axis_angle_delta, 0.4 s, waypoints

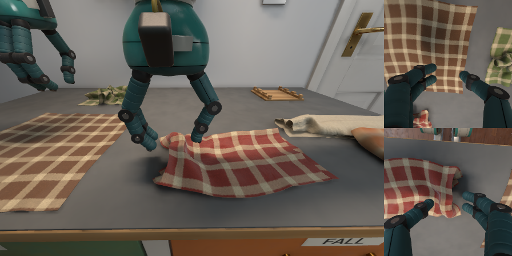R 362 27 226, 1 1 -100, -12 99 1, 50, tips 0 -34 145, 12 33 146, -12 33 146. L 485 279 283, 0 1 -100, 100 1 0, 40, tips 0 29 145, 12 -28 147, -12 -28 147. Base. Head 0 30. Camera 189 0 337, 87 0 -50, 0 -100 0

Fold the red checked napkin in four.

right position: 0.1 0.2 -3.0; rotation: 0.04 -0.01 -1.00 1.3; gripper: 4.9; thumb: 0.0 0.0 0.0; index: 0.0 0.0 0.0; middle: 0.0 0.0 0.0
left position: 0.0 0.0 0.0; thumb: 0.0 0.0 0.0; index: 0.0 0.0 0.0; middle: 0.0 0.0 0.0
base: 0.0 0.0 0.0
